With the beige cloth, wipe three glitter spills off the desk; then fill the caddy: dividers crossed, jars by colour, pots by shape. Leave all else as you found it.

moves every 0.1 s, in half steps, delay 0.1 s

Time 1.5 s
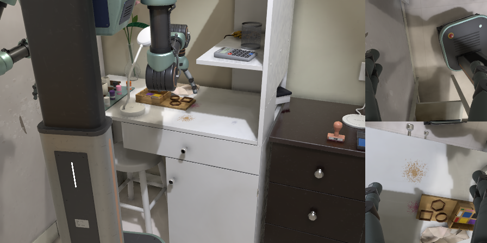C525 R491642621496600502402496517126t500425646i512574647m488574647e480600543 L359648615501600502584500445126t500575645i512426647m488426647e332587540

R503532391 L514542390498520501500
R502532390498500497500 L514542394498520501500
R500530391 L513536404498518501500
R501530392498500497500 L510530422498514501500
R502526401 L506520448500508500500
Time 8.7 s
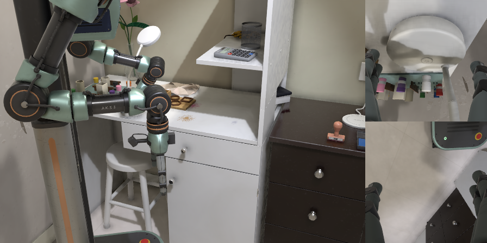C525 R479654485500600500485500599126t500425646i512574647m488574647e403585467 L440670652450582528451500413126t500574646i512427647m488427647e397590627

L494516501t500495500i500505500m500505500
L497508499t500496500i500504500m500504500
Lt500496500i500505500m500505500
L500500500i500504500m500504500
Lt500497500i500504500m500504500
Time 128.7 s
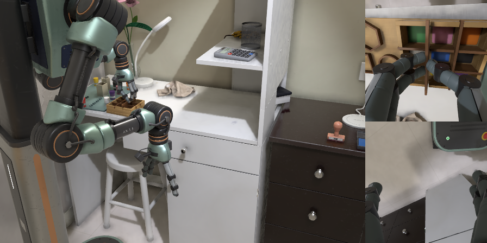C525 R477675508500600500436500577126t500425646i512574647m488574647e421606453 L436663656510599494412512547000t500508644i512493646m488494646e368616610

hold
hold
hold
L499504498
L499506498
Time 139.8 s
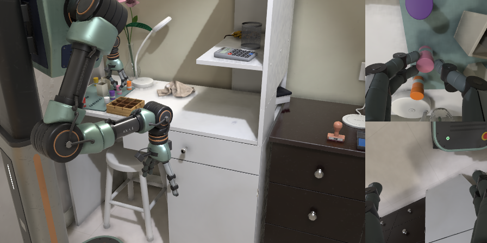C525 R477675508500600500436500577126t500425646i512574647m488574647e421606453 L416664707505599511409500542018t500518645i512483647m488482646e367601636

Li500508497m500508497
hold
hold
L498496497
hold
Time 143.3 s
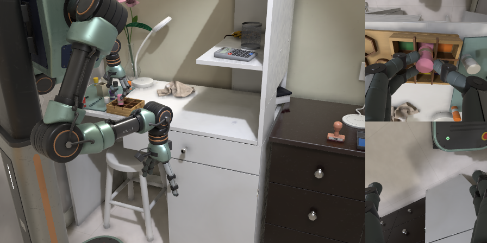C525 R477675508500600500436500577126t500425646i512574647m488574647e421606453 L427654650506599511410500543018t500518645i512483646m488483646e359618601

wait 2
L499506498
L499516498
L499526498
L500530500
L499530498
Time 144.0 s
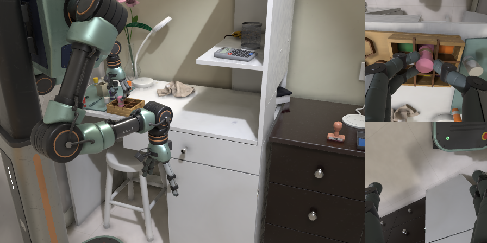C525 R477675508500600500436500577126t500425646i512574647m488574647e421606453 L427658650506599511410500543018t500518645i512483646m488483646e360618600

L499524498t500491497i500507498
L499516498t500496499i500503499m500504499
Lt500501500i500499500m500499500
Lt500502500i500498500m500498500
Lt500503500i500497500m500497500
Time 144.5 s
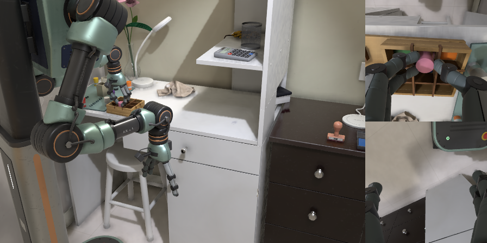C525 R477675508500600500436500577126t500425646i512574647m488574647e421606453 L427663650506599511410500543022t500520645i512482646m488481646e360618598

hold
hold
Li500498500m500499500
Lt500501500m500499500
hold
Li500499500
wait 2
L498488501
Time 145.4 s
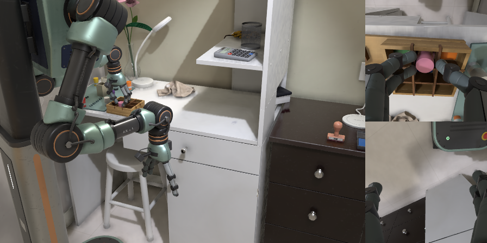C525 R477675508500600500436500577126t500425646i512574647m488574647e421606453 L427663650506599511410500543027t500523645i512478646m488479646e360618598

L497476502t500504500i500497500m500496500
L495468515498496501500
L491468528497492499500t500503500m500497500
L484472551497488499500
L477476567496484500500
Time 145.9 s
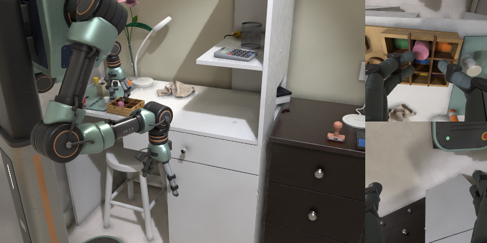C525 R477675508500600500436500577126t500425646i512574647m488574647e421606453 L424656658505599509407501538034t500526645i512476646m488475646e357615608

L477486567496484500500
L481494562496486500500
L485498546498490501500
L491498528500492500500
L494498510
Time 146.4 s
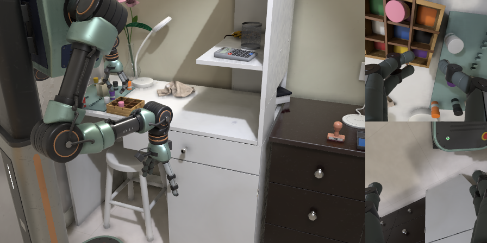C525 R477675508500600500436500577126t500425646i512574647m488574647e421606453 L420655670504600507404502528034t500526645i512475646m488475646e354609620

hold
hold
hold
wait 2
B499498505
B498493518
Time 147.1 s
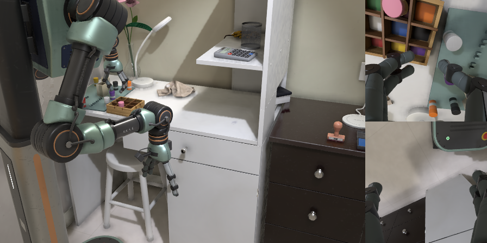C525 R478675508500600500436500577126t500425646i512574647m488574647e421606453 L420655670504600507404502527034t500526645i512475646m488475646e353609620

L499498498 B495486536
B494479551
B492475562
B493474563
B493477557
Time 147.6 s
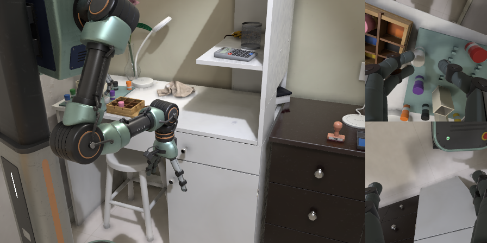C525 R484675513500600500423500564126t500425646i512574647m488574647e438606449 L398655662503600508401502510034t500526645i512475646m488475646e342609601

B495481545
B497490527
hold
hold
hold
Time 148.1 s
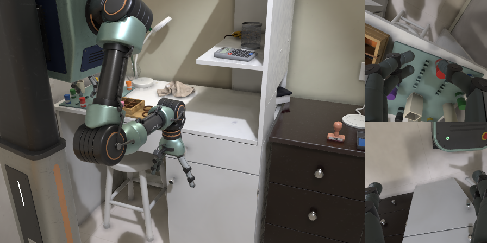C525 R487675516500600500418500557126t500425646i512574647m488574647e447606448 L388655657502600508400502501034t500526645i512475646m488475646e337609591

hold
hold
hold
hold
hold
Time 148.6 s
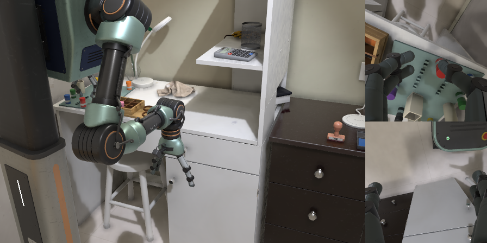C525 R487675516500600500418500557126t500425646i512574647m488574647e447606448 L388655657502600508400502501034t500526645i512475646m488475646e337609592

L493498509500498500500
L484498521500494500500
L473498537497488499500
L463500552497484499500
L452500568496480500500
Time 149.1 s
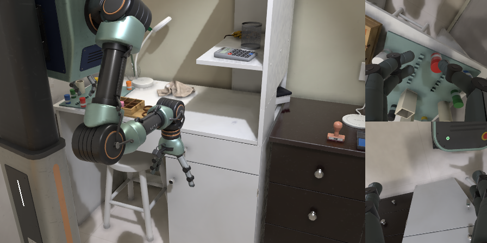C525 R487675516500600500418500557126t500425646i512574647m488574647e447606448 L383655664501600507400502494034t500526645i512475646m488475646e336606597

L443500580496478500500
L442498586495476499500
L441498584496476500500
L442498583496476500500
L445500577497478502500
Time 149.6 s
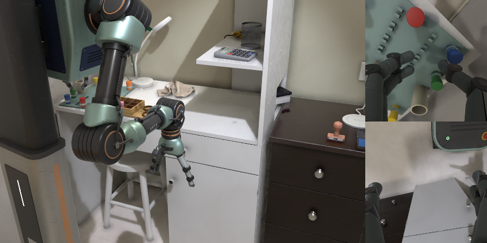C525 R487674516500600500418500557126t500425646i512574647m488574647e447606448 L368655686501600501404501473034t500526645i512475646m488475646e339597611

L454500567498480501500
L464504549498484501500
L478510529
L490516511501498502500
L497512502
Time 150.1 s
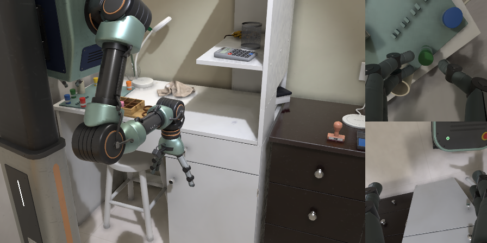C525 R487675516500600500418500557126t500425646i512574647m488574647e447606448 L360658697501600500407500463034t500526645i512475646m488475646e346591619

hold
hold
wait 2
L501508497
L502520496t500496500i500504500m500504500
L502524496t500495500i500505500m500505500
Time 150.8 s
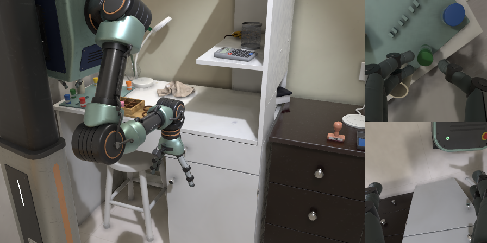C525 R487674516500600500418500557126t500425646i512574647m488574647e447606448 L360661697500600500407500463033t500526645i512476646m488476646e348592619

L501518497
L499508498t500495500i500505500m500505500
Lt500495500i500505500m500505500
Lt500495500i500505500m500505500
Lt500501500i500505500m500499500
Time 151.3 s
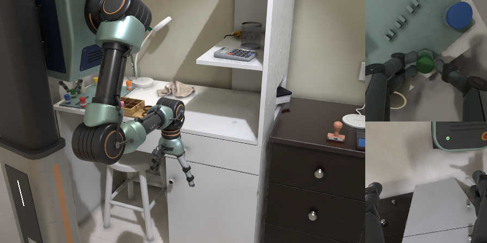C525 R487674516500600500418500557126t500425646i512574647m488574647e447606448 L360664697500600500407500463020t500519646i512483647m488481647e349592619

Lt500498499i500501499m500502499
Lt500493497i500503498m500505498
Lt500490497i500504498m500507498
hold
Lt500493498i500505499
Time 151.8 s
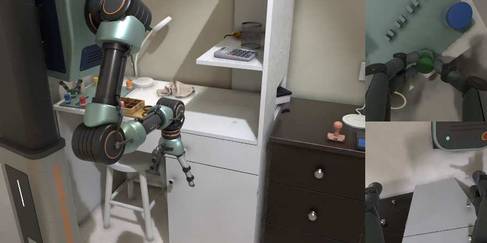C525 R487675516500600500418500557126t500425646i512574647m488574647e447606448 L360664697500600500407500463018t500518645i512484646m488482646e349592619

hold
Lm500507498
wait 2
L502486496500498500500
L506478494
L519476484500494500500
L536478474502488499500
